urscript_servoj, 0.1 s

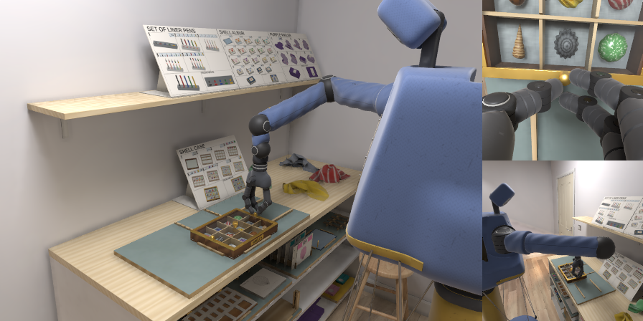R joints 91 43 -109 118 -74 -8 170, 636 -209 85, 1 0 -100, 99 -11 1, 0, tips 0 -11 177, 15 17 178, -15 7 176. Torso joints 787. Base. Camera -80 1105 772, 50 -81 -30, -85 -53 3
servoj([1.5938, 0.7542, -1.9002, 2.0588, -1.2831, -0.1432, 2.9654])
rq_move(254)
set_thumb([0.000, -0.011, 0.177])
set_index([0.015, 0.017, 0.178])
set_middle([-0.015, 0.007, 0.176])
set_torso([0.787])
set_base([0.000, 0.000, 0.0000])

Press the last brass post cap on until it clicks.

servoj([1.5930, 0.7538, -1.9003, 2.0578, -1.2824, -0.1439, 2.9650])
rq_move(235)
set_thumb([0.000, -0.019, 0.177])
set_index([0.015, 0.023, 0.178])
set_middle([-0.015, 0.015, 0.177])
set_base([0.000, 0.000, -0.0003])
